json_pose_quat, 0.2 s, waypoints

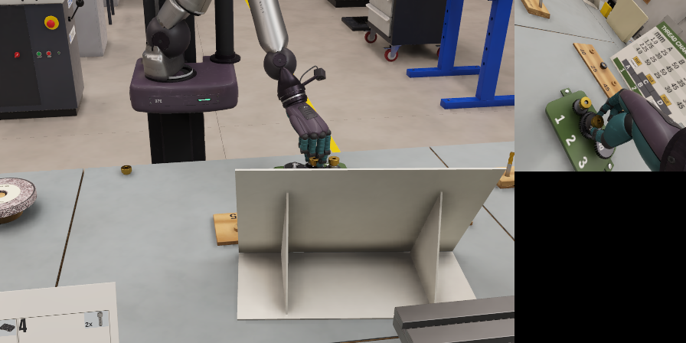R 402 339 60, 0 0 -100, 85 52 1, 13, tips 15 27 124, 16 65 125, 7 45 69, -10 42 62, -21 41 56. Base. Camera 1657 86 699, -88 8 -47, 9 100 0
{"arm": {"position": [0.402, 0.339, 0.060], "rotation": [0.001, 0.490, 0.872, 0.003], "gripper": 0.013, "thumb": [0.015, 0.027, 0.124], "index": [0.016, 0.065, 0.125], "middle": [0.007, 0.045, 0.069], "ring": [-0.010, 0.042, 0.062], "little": [-0.021, 0.041, 0.056]}, "base": [0.000, 0.000, 0.000]}

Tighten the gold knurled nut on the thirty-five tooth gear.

{"arm": {"gripper": 0.017, "thumb": [0.009, 0.025, 0.124], "index": [0.021, 0.067, 0.125], "middle": [0.006, 0.045, 0.069], "little": [-0.022, 0.041, 0.056]}}
